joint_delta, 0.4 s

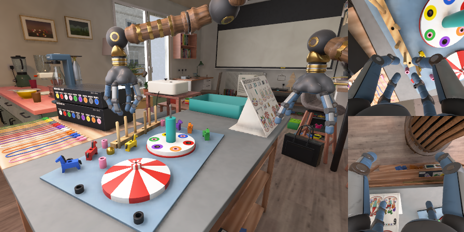R joints 50 -19 -74 118 -20 -111 -75, 407 12 130, 0 0 -100, 0 100 0, 195, tips 0 -110 179, 109 0 179, 0 109 179, -109 0 179. L joints 8 66 98 80 -68 -79 -12, 505 741 156, -1 -1 -100, -18 -98 1, 51, tips 0 35 179, 36 0 179, 0 -36 179, -36 0 179. Torso joints 548. Base. Camera -259 548 346, 96 -3 -28, -3 -100 0

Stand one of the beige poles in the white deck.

R500500500499500501500500 L499492505496514513497499t500500500i500500500m500500500r500500500 T501 B500500500
